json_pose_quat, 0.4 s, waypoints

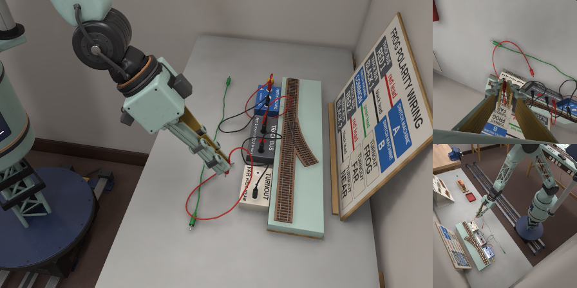R 785 316 988, 50 33 -80, -73 66 -18, 10. Base. Camera 1155 -53 1595, -49 48 -73, 70 72 0
{"arm": {"position": [0.785, 0.316, 0.988], "rotation": [0.313, -0.412, 0.855, 0.043], "gripper": 0.010}, "base": [0.000, 0.000, 0.000]}

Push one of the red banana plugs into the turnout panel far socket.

{"arm": {"position": [0.791, 0.385, 0.954], "rotation": [0.344, -0.300, 0.883, 0.108], "gripper": 0.000}}
